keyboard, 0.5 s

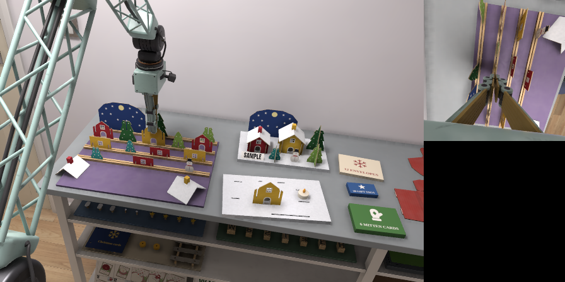R -180 753 1164, 0 100 0, -15 0 -99, 1. Camera 857, 3 57 82, 100 -5 0

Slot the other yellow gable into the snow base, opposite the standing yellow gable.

> d3 r75 s2 x1
